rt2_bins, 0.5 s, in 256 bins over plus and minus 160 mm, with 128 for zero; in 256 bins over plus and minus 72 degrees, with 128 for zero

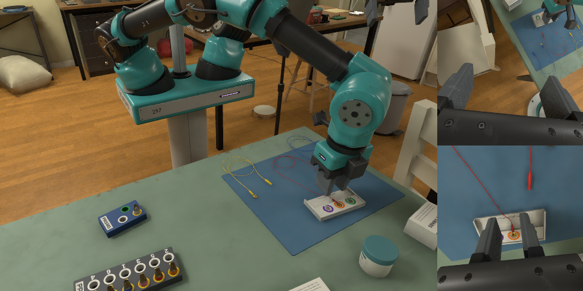R 763 20 842, -10 1 -99, 8 100 0, 28. L 609 307 1109, 56 -34 -76, -57 -82 -5, 94. Camera 1085 -400 1251, -75 38 -55, 46 89 -2

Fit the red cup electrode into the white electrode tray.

0 118 128 154 125 97 128 92 128 128 128 128 128 128 0
